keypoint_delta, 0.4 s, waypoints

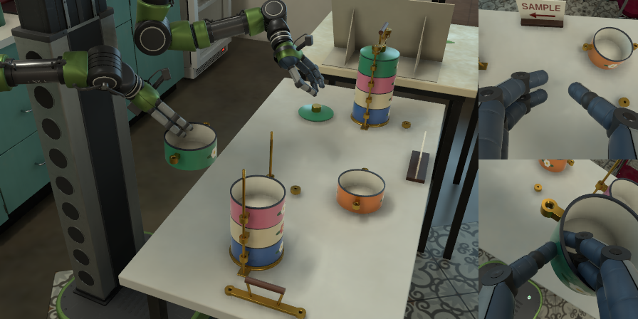R -134 612 1064, 73 67 -9, 17 -31 -93, 0, tips 0 -8 144, 12 8 147, -12 5 146. L 208 625 1309, 63 71 -31, -44 0 -90, 22, tips 0 20 146, 12 -19 146, -12 -19 147. Base. Camera 842, 0 55 84, 100 0 0

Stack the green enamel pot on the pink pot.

R603422405503498501504494493t500518490i500480490m500485492 L501501500502500505498500497t500500500i500500500m500500500 B500500500
